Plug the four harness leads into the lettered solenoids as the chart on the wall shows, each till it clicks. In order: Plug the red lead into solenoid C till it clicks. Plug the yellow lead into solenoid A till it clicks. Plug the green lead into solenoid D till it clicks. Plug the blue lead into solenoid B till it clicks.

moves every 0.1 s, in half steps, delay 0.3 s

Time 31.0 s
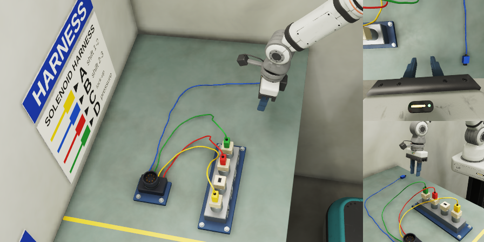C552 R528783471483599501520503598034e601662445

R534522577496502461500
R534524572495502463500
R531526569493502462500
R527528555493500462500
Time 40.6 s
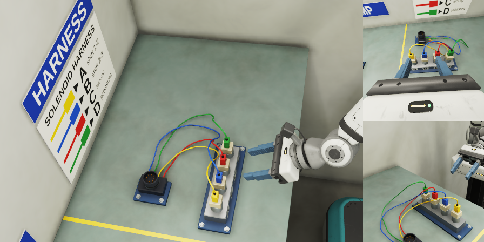C552 R513759404417553520523500597061e616656416

hold
hold
hold
hold
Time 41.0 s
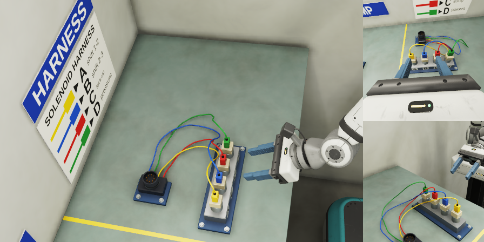C552 R513759404417553520523500597061e616656416

hold
hold
hold
hold
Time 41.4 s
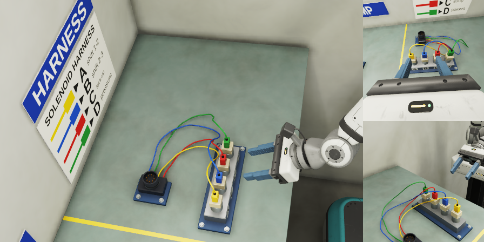C552 R513759404417553520523500597061e616656416

done
